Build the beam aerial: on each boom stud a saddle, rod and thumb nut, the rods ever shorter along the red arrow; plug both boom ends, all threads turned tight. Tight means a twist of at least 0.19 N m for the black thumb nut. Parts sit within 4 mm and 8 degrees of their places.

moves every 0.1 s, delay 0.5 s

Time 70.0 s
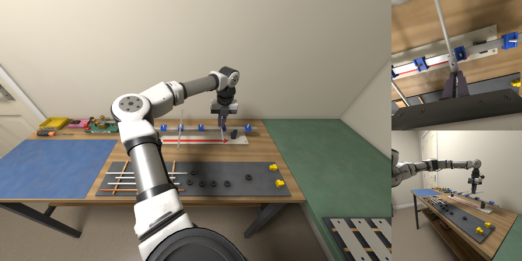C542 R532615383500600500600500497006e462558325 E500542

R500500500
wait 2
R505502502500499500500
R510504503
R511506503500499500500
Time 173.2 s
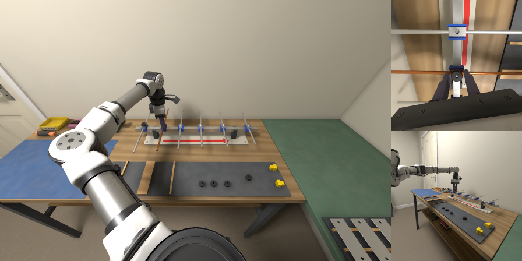C542 R459622392500600500534500406033e433570306 E500542

R500500500499437500500
R501500500499437500500
R500500500499437500500
R500500500500436500500
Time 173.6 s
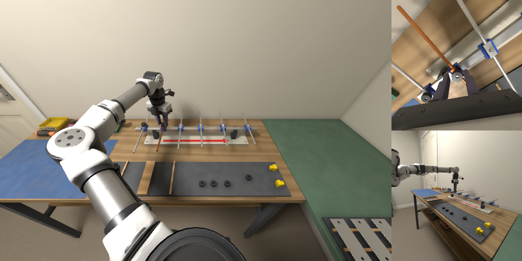C542 R459622392500600500594500467033e433567306 E500542

R500500500500436500500
R500500500499437500500
R500500500499441500483
R500500500500461500500
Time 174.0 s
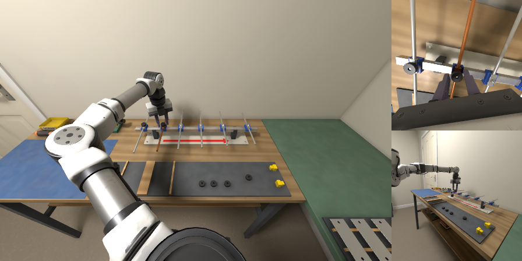C542 R459622392500600500580500560033e433565305 E500542

R501500500500484500500
hold
R500500500
hold
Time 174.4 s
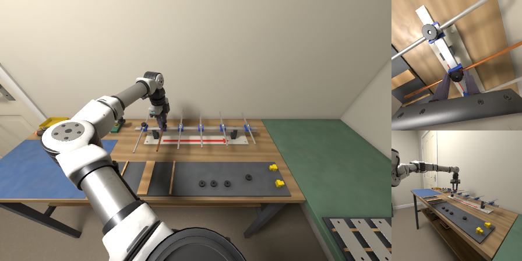C542 R459622392500600500515500599033e434562305 E500542

hold
hold
R500500500500523500500
R500500500501547500500
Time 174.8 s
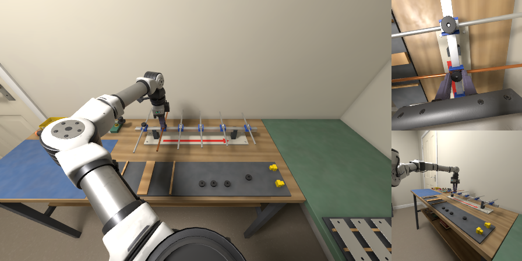C542 R459622392500600500491500600025e434561305 E500542

R500500500501560500500
R500500500501560500500
R500500500501560500500
R499500500501561500500
R499500500501561499500
R499500500501561499500
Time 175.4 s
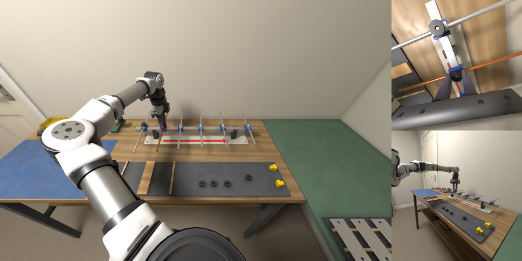C542 R459622392500600500522500598025e434562305 E500542

R499500500501561499500
R499500500501561499500
R499500500501560499500
R499500500501560499500
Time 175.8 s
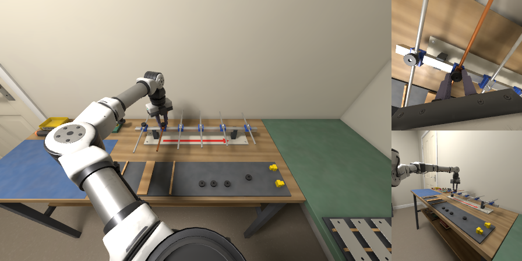C542 R459622392499600499587501549025e434565306 E500542

R499500500501560499500
R499500500501561499500
R499500500501561500500
R499500500501561500500
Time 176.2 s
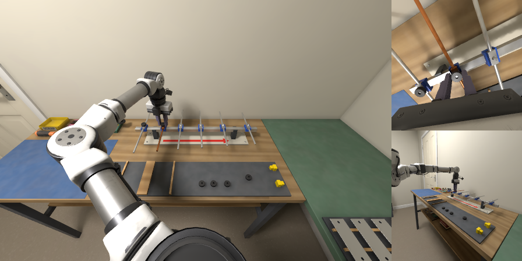C542 R459622392499600499590500457025e433568306 E500542

R499500500501560500500
R499500500501559500500
R499500500501555500500
R499500500501549500500
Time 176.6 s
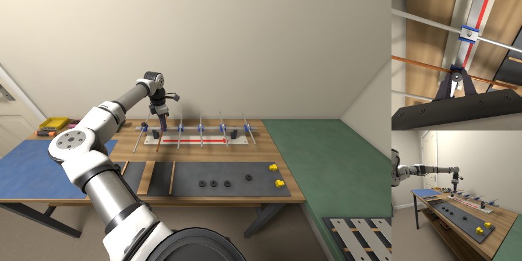C542 R459622392500600500528500404025e433570306 E500542

R500500499501541500500
R500500499501534500500
R500500499500521500500
hold
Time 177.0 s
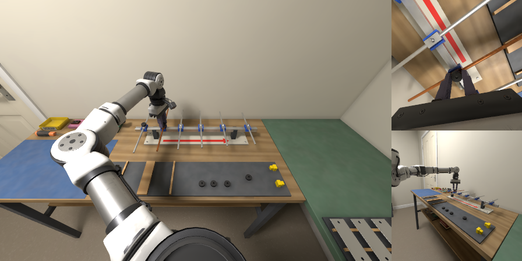C542 R459622392500600499449500414025e433571306 E500542

hold
R499500499500502500500
hold
hold
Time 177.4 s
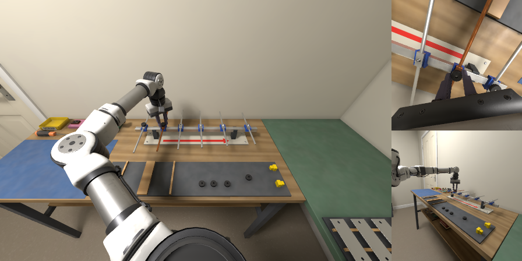C542 R459622393500600500415500447024e432572306 E500542

hold
R499500499500516500500
R499500499500530500500
R499500499500538500500
R499500499500537501510
R499500499500525501508
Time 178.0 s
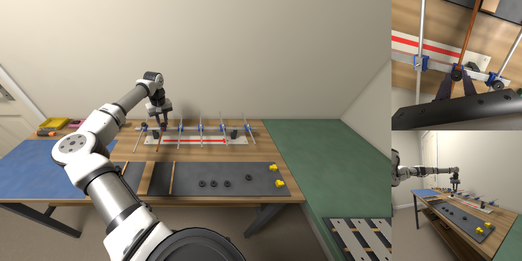C542 R459622393500600500411500454024e432572306 E500542

hold
hold
hold
hold
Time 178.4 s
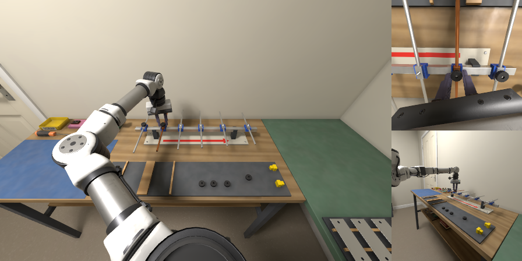C542 R459622393501600500401501483025e433572306 E500542

hold
hold
R500488500
R503477496500498500505
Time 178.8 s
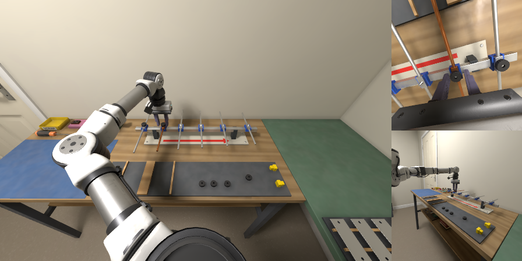C542 R459622392500600500400500505033e433573306 E500542

R515476479500486500500
R528485459500471500500
R536494447500461500500
R539499444499457499500
R540501443499453499500e486494476
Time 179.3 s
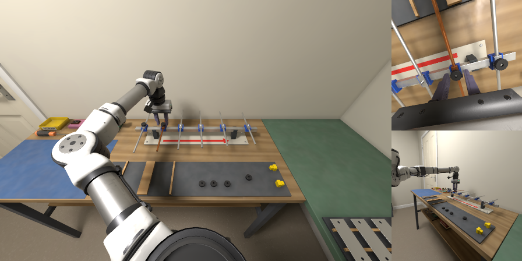C542 R459619392500600500400500505033e433572306 E500542

R540501443499450499500
R540501442499447499500
R540502442499445499500
R540502443499445500500
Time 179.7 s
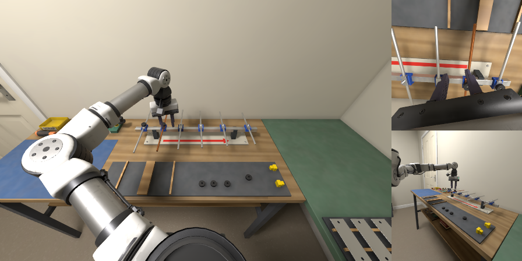C542 R470614376499600501406500465038e428567299 E500542

R540503443499446500500
R539510445499449499500
R536520449499451499500
R526535462499455499500e503503508
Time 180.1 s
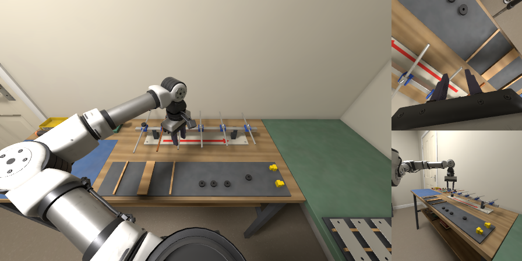C542 R486614354500600501451501413038e423563289 E500542

R516545478499460499500e500517514
R508542491499470499500
R503529497500480499500
R501514499500490500500
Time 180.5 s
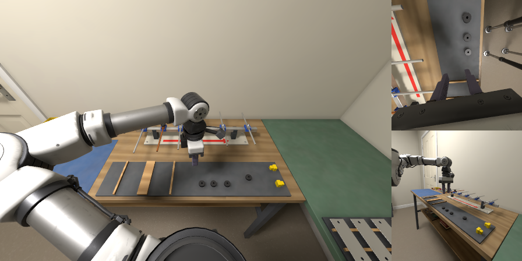C542 R503618329499600501529501404038e425551284 E500542

R500505500
R500501501500500500500
R500500500
hold
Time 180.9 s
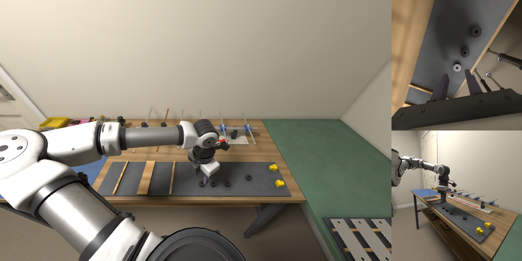C542 R507633323500600500567500426038e425555289 E500542

hold
hold
R500505500
R500512500
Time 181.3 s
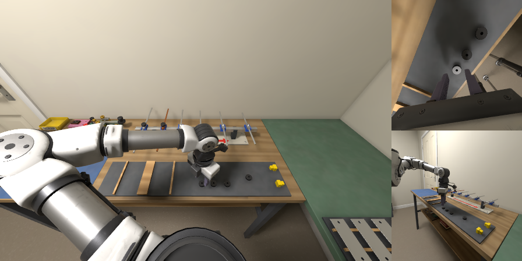C542 R507635323500600500570500428038e425556290 E500542

R501518500
R500519501
R500515501
R500510500500500500478
hold
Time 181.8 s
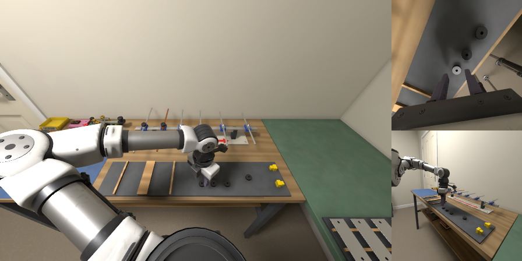C542 R507637323500600500570500428038e425557290 E500542

hold
hold
hold
hold
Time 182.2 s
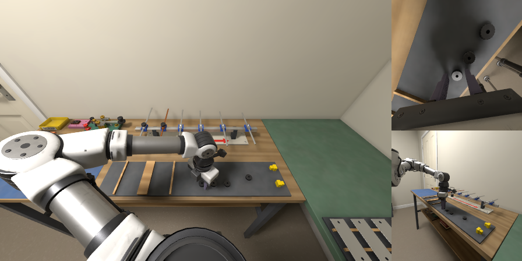C542 R507642323500600500570500428038e426559292 E500542

hold
hold
R500489500500500500490
R500476500500497500500
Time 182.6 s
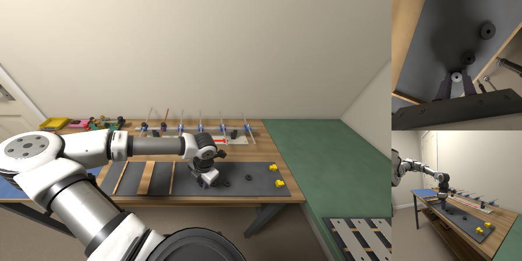C542 R507643323500600500569500428024e426560292 E500542

R500460500500484500500e498483487
R499451501500470500500e497490487
R497448509500460500500e497489488
R494452519500455500500e499495496
R489465533499451500500e504493502
R486479544499448500500e503504510
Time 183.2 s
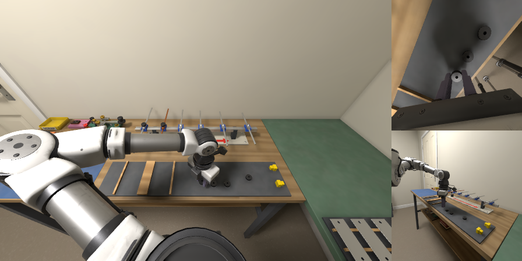C542 R507637323500600500572500430024e426557291 E500542

R483491552500444500500e507503514
R483497554500442500500e508502516
R482499554500441500500e509505518
R482500554500440501500e511503519
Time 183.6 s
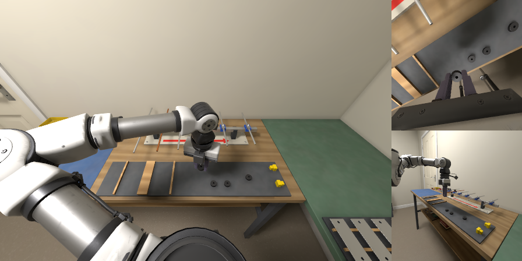C542 R505617328500600500598500479024e425553287 E500542

R482501554500441501500e515497520
R483500554501443501500e517492519
R483500554501447500500
R482501554501450500500
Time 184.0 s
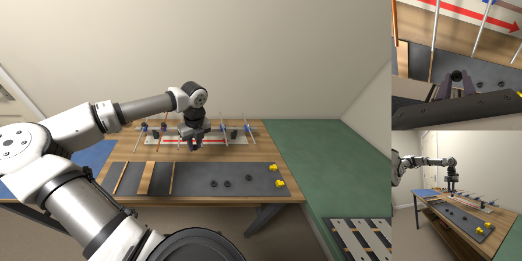C542 R499613348501600499584500555024e427554291 E500542

R483501553500453500500
R484502549500457501500
R488505537500468501500
R493509523501479501500
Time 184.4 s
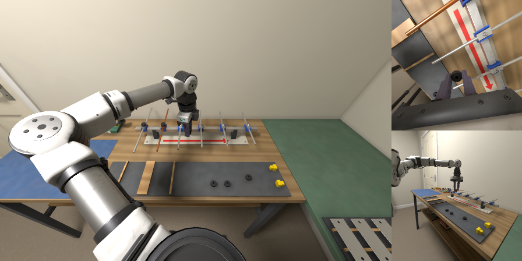C542 R492613370500600499518501598024e433553300 E500542

R497507511501490500500
R499503504
hold
hold
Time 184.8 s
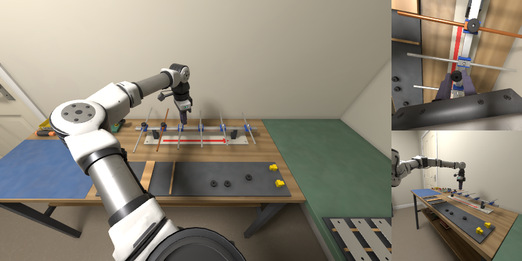C542 R485614390500600499456501590024e442553309 E500542

hold
hold
hold
R497502497
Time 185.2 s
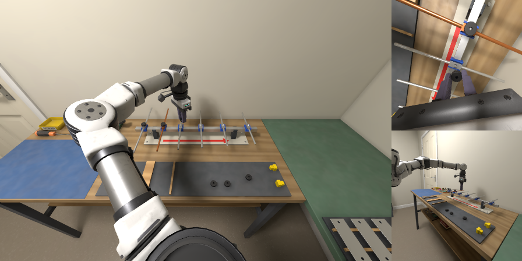C542 R484616394500600500445500584024e445554313 E500542

R494504495
R493505495
R495505497
R497506498
R499507499
R500507500
R501506500
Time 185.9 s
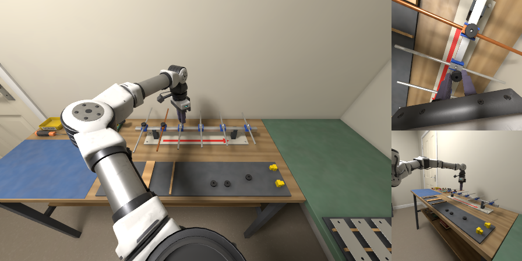C542 R483616393500600500445500584024e443554311 E500542

R500505500
R500504500
hold
hold
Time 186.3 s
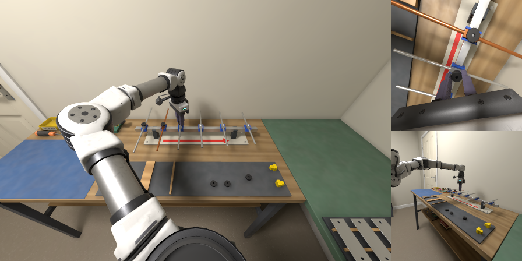C542 R481619392500600500445500584024e442555311 E500542

R500501500500523500500
R500500499500547500500
R500500499500560500500
R500500499501561500500
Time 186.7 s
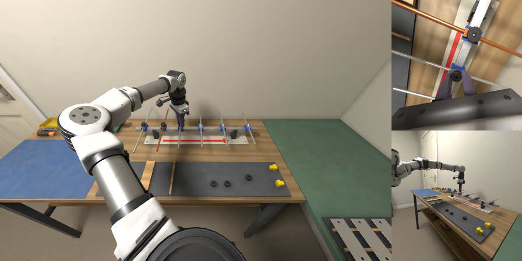C542 R481621392500600500445500584024e442556311 E500542

R500500499501562500500
R500500499501562500500
R500500499501561500500
R500500499501561500500
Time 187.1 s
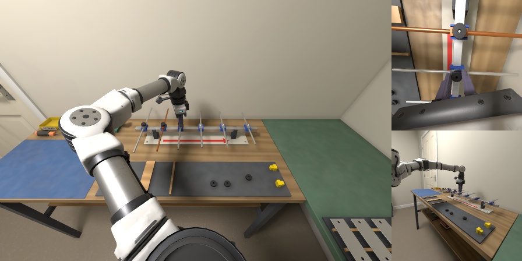C542 R481621392500600500483500599024e441557311 E500542

R500500499501561499500
R500500499501562499500
R499500499501562499500
R499500499501561499500
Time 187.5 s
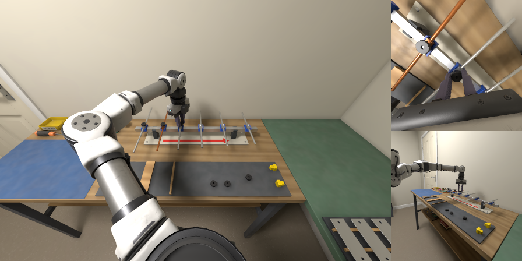C542 R481621392500600499571501571024e440562312 E500542

R499500499501561499500
R499500500500561500500
R499500500500561500500
R499500500501561500500
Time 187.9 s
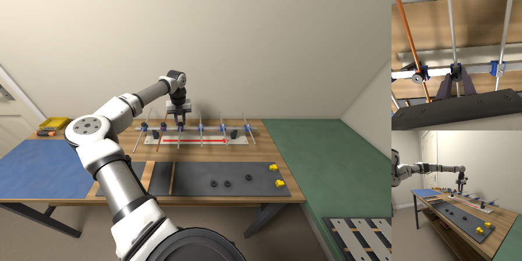C542 R481621392499600500600501493024e440565312 E500542

R499500500501561500500
R499500500501562500500
R499500500501561500500
R499500500501561500500
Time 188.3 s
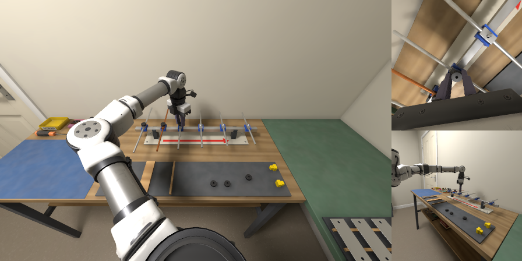C542 R481621392500600500569500427024e439567312 E500542

R499500500501561500500
R500500500501561500500
R500500500501561500500
R500500500501561499500
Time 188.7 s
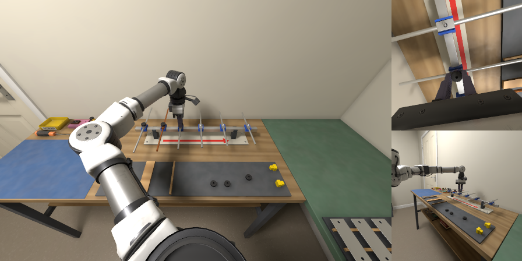C542 R481621392500600500490500400024e439569313 E500542

R499500500501562499500
R499500500501558499510
R500500500501538499509
hold
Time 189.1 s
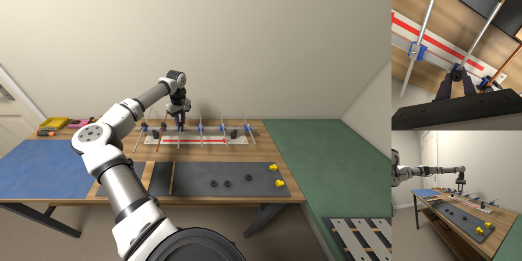C542 R482621392499600499413499450024e439571313 E500542

hold
hold
R500500500
R500500500500496500500
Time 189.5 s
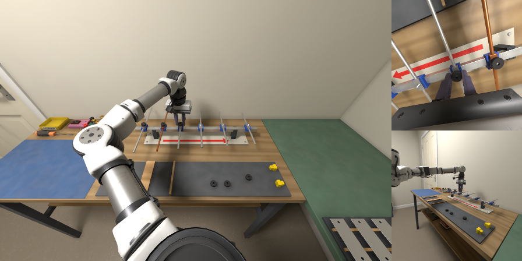C542 R482621392499600499402499519024e439572313 E500542

R500500500500476500500
R500499500500453500500
R500499500500440500500
R500499500499437500500
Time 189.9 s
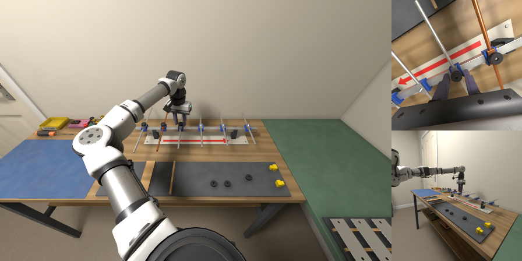C542 R482621392500600500403500524033e439573313 E500542

R500500500499437499500e500500500
R500500500499437500500
R500501500500437500500
R500500500500436500500
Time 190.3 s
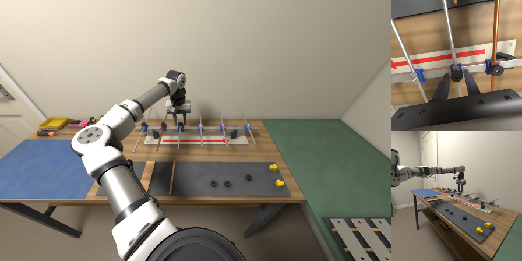C542 R481621392500600500404500471033e439571313 E500542

R500500499500436500500
R500499500499437500500
R500500500499437499500
R500500500499437499500
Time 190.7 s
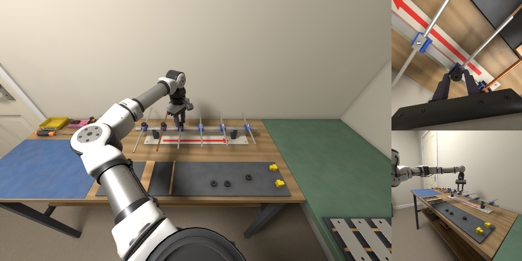C542 R481621392500600500451500413033e439571313 E500542

R500500500500437500500
R500500500500437500500
R500500500499436500500e500497499
R500500500499436500500
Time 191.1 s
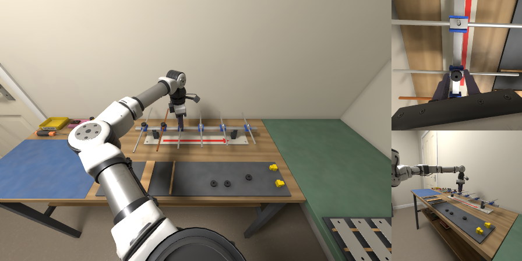C542 R481621392500600500536500407033e439568312 E500542

R501500500499437500500
R500500500499437500500
R500500500500437500500
R500500500500437500500
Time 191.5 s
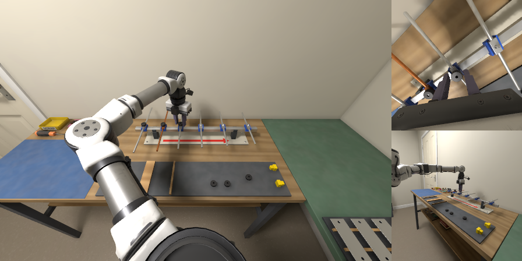C542 R481621392500600500595500469033e439566312 E500542

R500500500499437500500
R500500500499436500500
R500500500499436500500
R500500500500441500483
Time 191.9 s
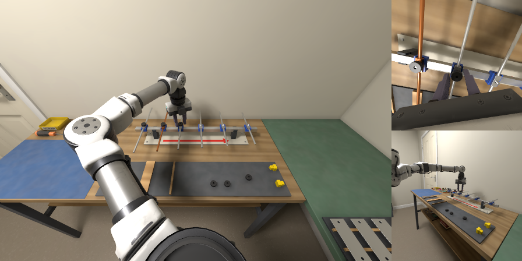C542 R481621392500600500584500554033e440564312 E500542

R500500500500461500500
R500500500
hold
hold
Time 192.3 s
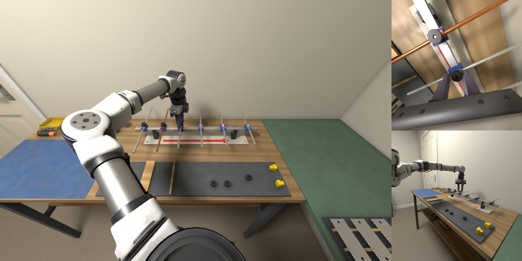C542 R481621392500600500512500599033e441560311 E500542

hold
hold
hold
R501500499
